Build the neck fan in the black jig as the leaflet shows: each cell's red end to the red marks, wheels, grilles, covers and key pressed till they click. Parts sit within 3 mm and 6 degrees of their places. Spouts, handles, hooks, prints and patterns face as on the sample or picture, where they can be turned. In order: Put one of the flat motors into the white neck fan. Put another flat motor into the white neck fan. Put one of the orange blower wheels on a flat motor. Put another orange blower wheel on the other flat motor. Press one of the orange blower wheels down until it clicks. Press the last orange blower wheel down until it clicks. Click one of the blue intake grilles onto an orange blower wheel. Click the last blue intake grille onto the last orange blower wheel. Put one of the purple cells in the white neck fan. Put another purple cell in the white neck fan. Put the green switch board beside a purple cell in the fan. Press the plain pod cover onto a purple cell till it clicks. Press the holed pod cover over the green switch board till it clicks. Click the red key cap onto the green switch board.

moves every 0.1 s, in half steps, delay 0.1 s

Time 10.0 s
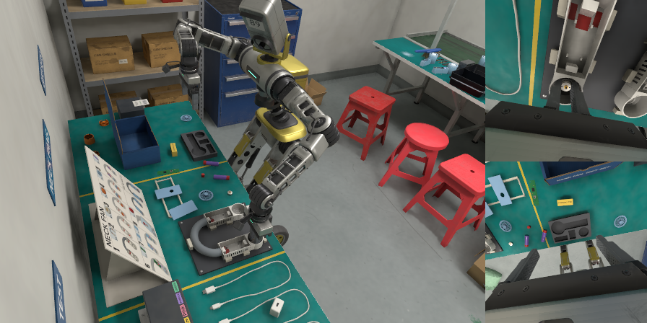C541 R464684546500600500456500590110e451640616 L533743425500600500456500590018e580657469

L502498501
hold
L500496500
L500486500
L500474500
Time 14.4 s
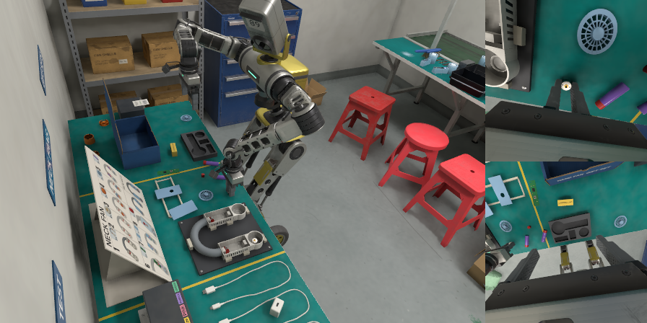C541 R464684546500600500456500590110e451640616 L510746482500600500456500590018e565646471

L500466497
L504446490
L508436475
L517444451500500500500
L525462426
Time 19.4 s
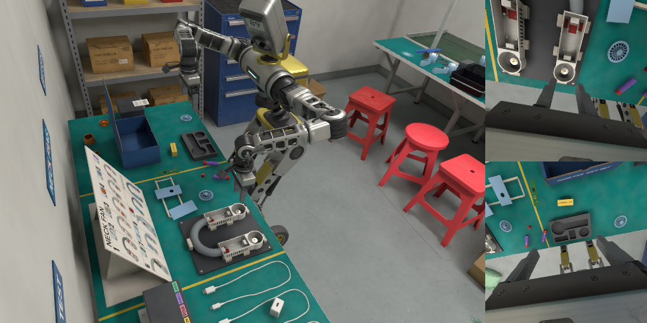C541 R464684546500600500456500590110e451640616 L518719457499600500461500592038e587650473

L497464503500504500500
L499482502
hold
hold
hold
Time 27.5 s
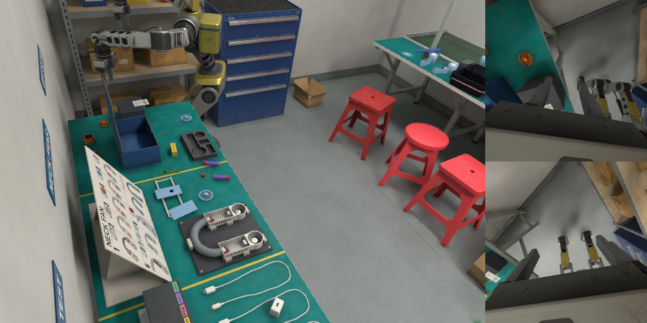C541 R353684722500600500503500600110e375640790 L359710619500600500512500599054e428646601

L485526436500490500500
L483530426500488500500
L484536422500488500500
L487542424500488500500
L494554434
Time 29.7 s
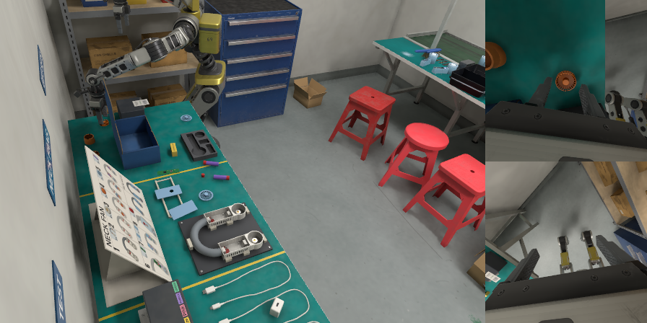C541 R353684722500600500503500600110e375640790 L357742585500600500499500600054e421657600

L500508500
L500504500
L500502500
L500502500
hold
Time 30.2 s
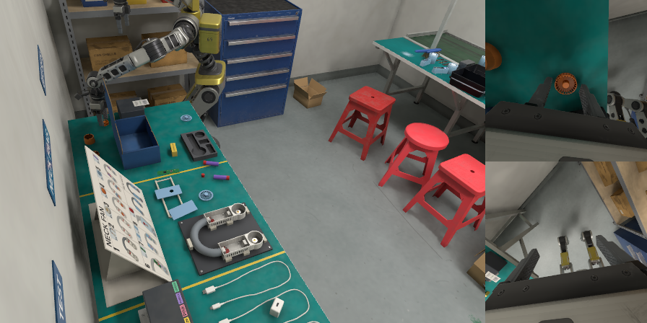C541 R353684722500600500503500600110e375640790 L357744585499600500499500600054e420657600

hold
L500500500500500500485
hold
hold
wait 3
L500480500
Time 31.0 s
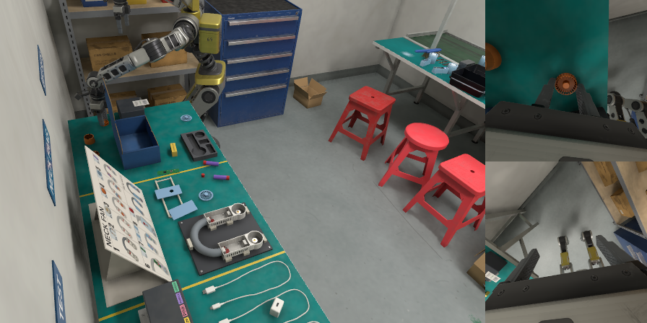C541 R353684722500600500503500600110e375640790 L357744585499600500499500600041e420657600

L499456504
L494438516
L491432529
L490430539
L491430543501502498500
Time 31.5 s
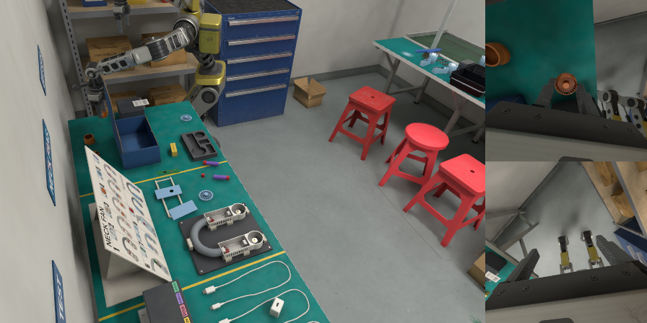C541 R353684722500600500503500600110e375640790 L356733589499600500499500600041e424655599

L500430543
L507432543500502500500
L513444554500504500500
L515458564e516488500
L517476566
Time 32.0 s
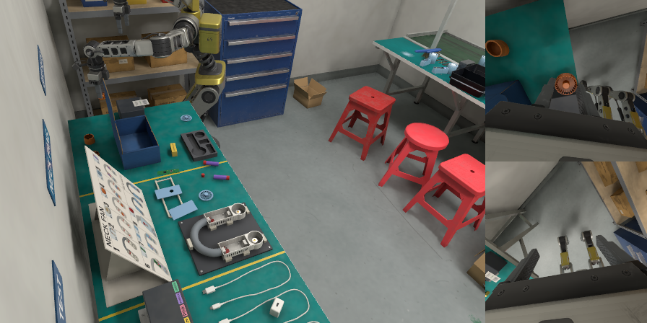C541 R353684722500600500503500600110e375640790 L356715601499600500501500600041e428652599

L515488561500502500500
L512496547
L508498531
L502498515501500498500
hold
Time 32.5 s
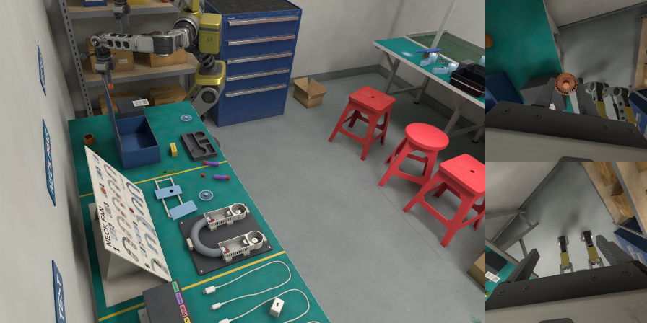C541 R353684722500600500503500600110e375640790 L360711615499600500503500600041e430650599

hold
hold
hold
B500500503
B501500508
B502500514
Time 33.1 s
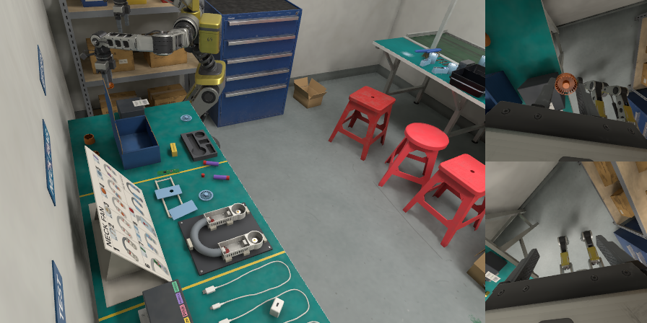C541 R353684722500600500503500600110e375640790 L360711615500600500502500600041e430649599

B504500519
B505500525
L501500498 B506500531
B506500537
R501500498 B507500542
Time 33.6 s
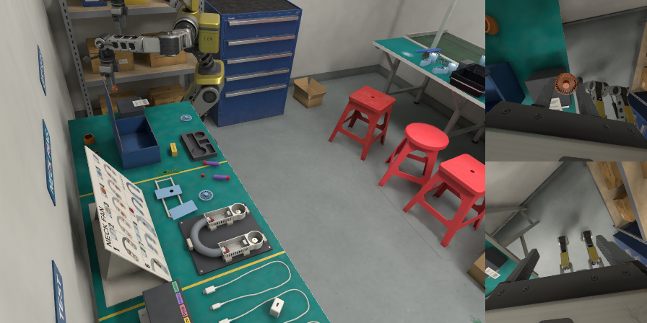C541 R352684714500600500495500600110e368640783 L367711608500600500494500600041e438650598

B508501546
B509501551
B510501556
B511500561
B512500565
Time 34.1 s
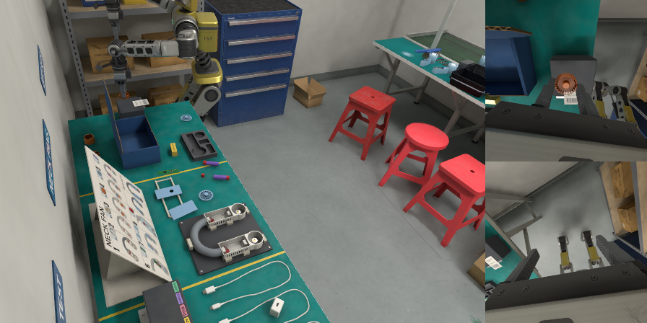C541 R351684695500600500477500597110e355640766 L385711594500600501477499597041e457650597

R498500499 B512501568
L503500500 B513501571
R501500498 B513501575
B514501578
B514501581
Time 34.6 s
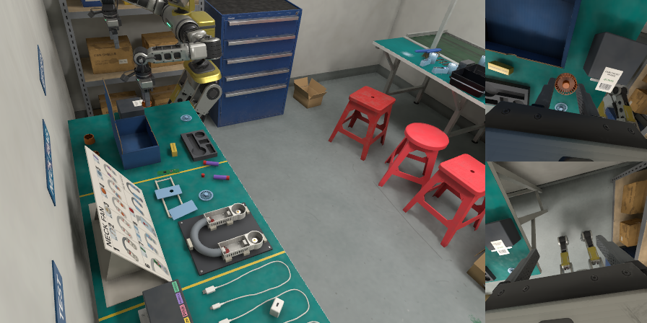C541 R356684669500600500453500588110e341640739 L415711580500600501453499588041e484650601

B515501583
B515501584
B515501585
B515501586
B515501587
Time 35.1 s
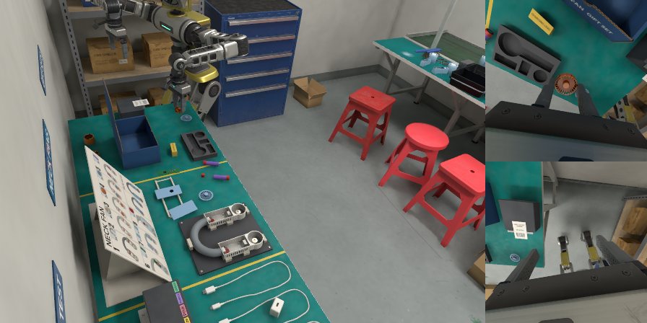C541 R370684641500600500428500570110e335640703 L453711574499600500428499570041e513650615

B516502588
B516502588
R501500498 B516501587
B515501586
B515501584
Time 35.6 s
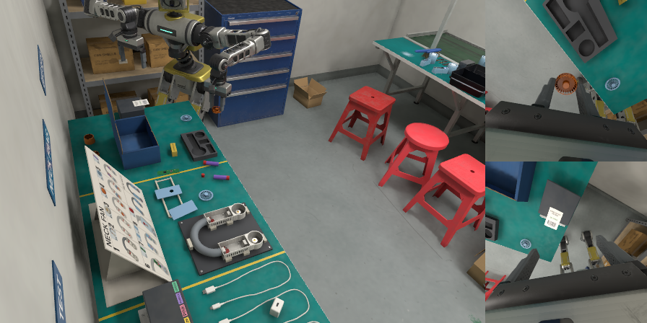C541 R394684617500600500410500543110e340640664 L494711581499600500410499543041e537650638

B514501582
B514501581
B514501579
B514501576
B513501572
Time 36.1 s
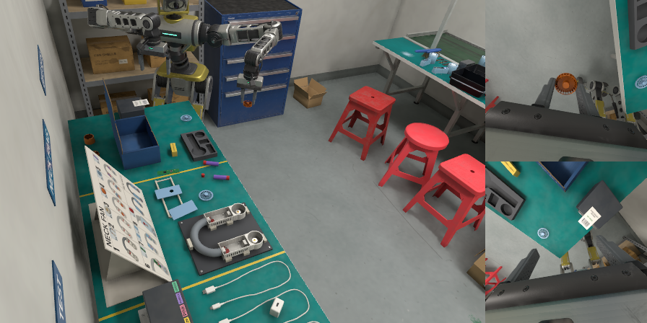C541 R422684603500600500401500514110e357640632 L528711599499600500401499514041e552650667

L500500500 B512501568
B511501565
B511501561
B510500557
B509500552
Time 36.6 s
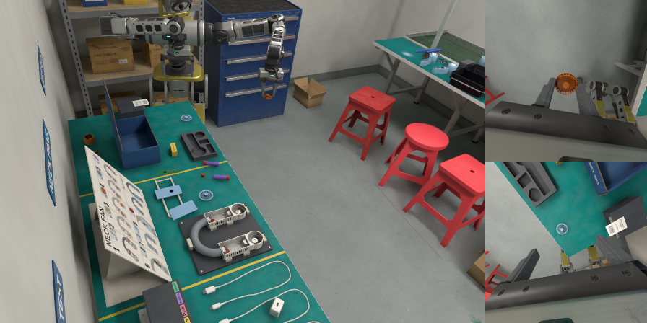C541 R447684598500600500401500489110e377640610 L551711620499600500401499488041e557650692

R497500500 B508500547
L498500499 B508500542
B507500537
B506501532
B504501526
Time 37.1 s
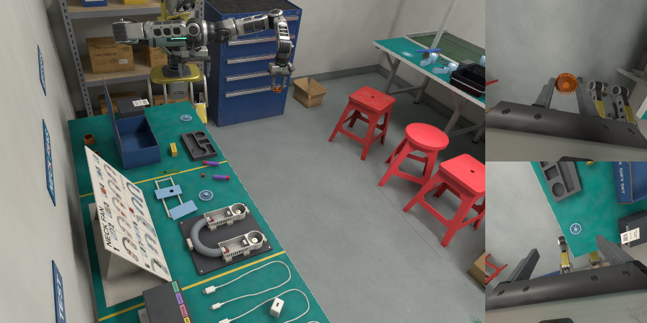C541 R464684599500600500404500472110e393640598 L563711638499600500404499472041e557650709

B503500520
B503500515
R497500500 L498498499 B502500509
R498500499 L500500497
hold
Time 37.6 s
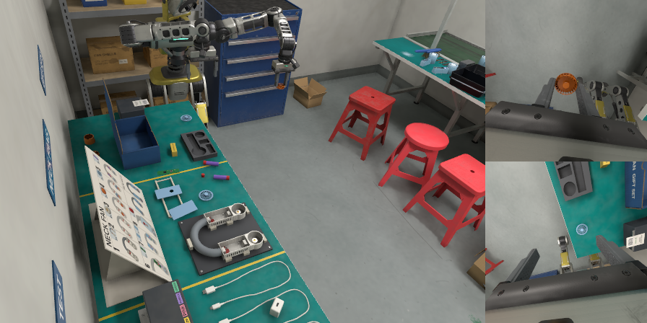C541 R471684600500600500406500465110e400640594 L568711646500600500406499465041e556650717

hold
hold
R496500499500502500481
R477500493500516500500
R452502487500534500474
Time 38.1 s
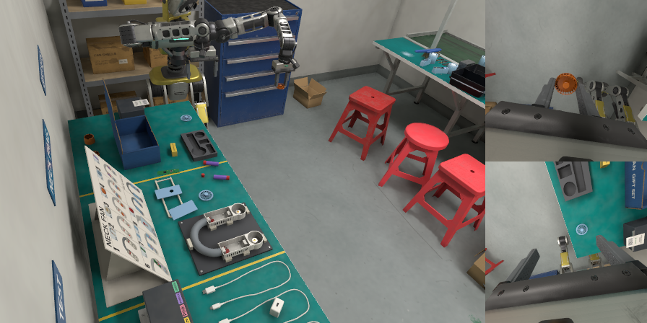C541 R471684600500600500406500466099e400640594 L568711645500600500406499465041e556649716

R431502482500554500500
R421502478500568500481
R419502477500574500500
R422502479500578500500
R426502481502578501500e427488510
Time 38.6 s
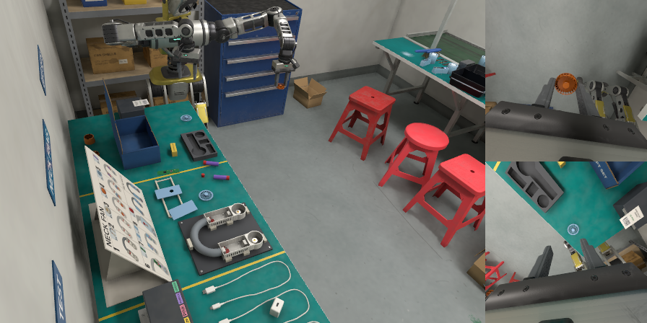C541 R454684595500600500401500515054e382639592 L567711645499600500406499465041e556649716

R431502482502578501500
R434500482500578500500
R434502482500578500500
R434500482500578500500
R435502483502578501500
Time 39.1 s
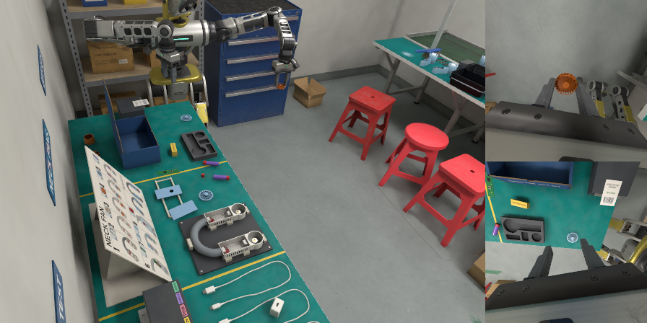C541 R435685590501600500436501577054e363638595 L567711645499600500406499465041e556649716

R438502483500578503500e443500522
R436502481500578503500e446500525
R434500482500578500500e445506526
R431502482500578500500e444510528
R431502482499578502500
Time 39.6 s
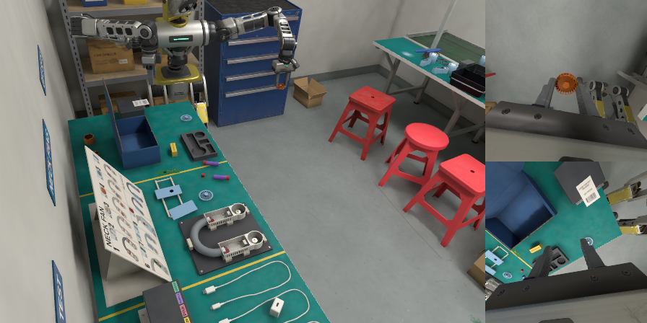C541 R418685585500600500503500600054e348639601 L568711645499600500406499465041e556649716

R431500479499578502500
R425500476500578500500
R420500472500576500500
R416502469500570500500
R416500466500562500500
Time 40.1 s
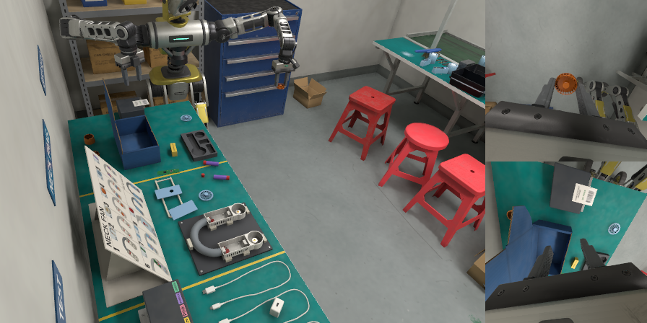C541 R398686579500600500568500574054e334645609 L567711645500600500406499465041e556649716

R414498464502538501500e466520529
R415498463
R418498460499500502500
R418498457
R416500456
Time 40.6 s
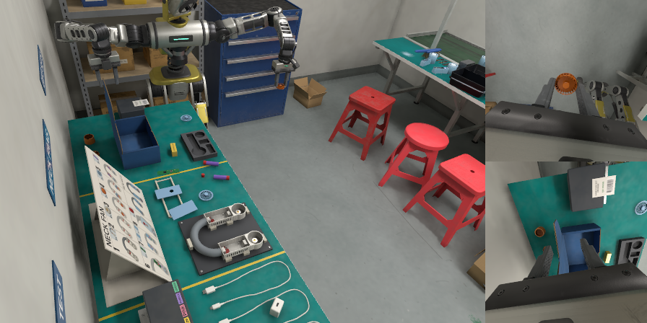C541 R375685569500600500586499551054e325651616 L567711645499600500406499465041e556650716

R419504456
R426520454
R437538453
R460560457
R485576463e504506493
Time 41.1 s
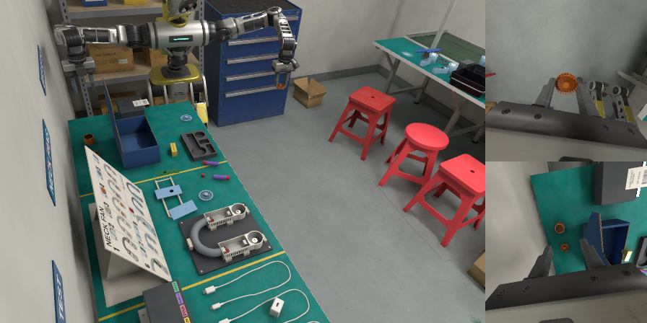C541 R355689557500600500586500551054e322656618 L567711645500600500406499465041e556649716

R502586467
R509586471
R511588475
R512588474
R515586471
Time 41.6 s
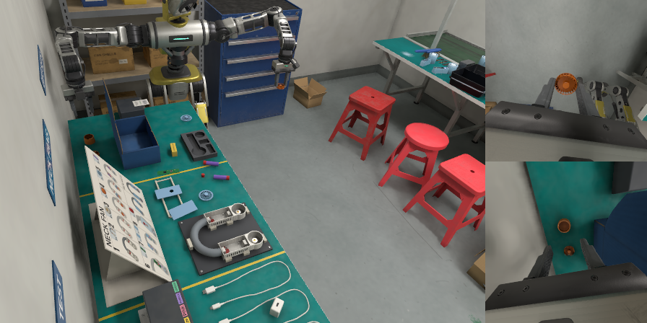C541 R354711549500600500586500551054e324658614 L567711645500600500406500465041e556649716

R519582463
R522572450
R529558440
R533542436e571508440
R531528437
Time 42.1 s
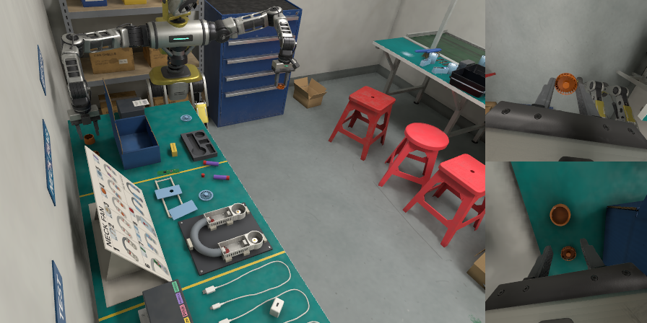C541 R360732537500600500586500551054e335662603 L567711645500600500406500465041e556649716

R522514450
R514508469
R508504485
hold
R501500498
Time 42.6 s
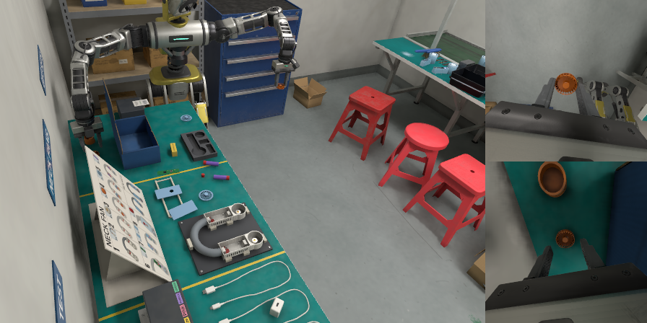C541 R365736526500600500586500551054e348664594 L567711645500600500406500465041e556649716

R498500499
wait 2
R497520500
R494536500
R496536502
R499524502
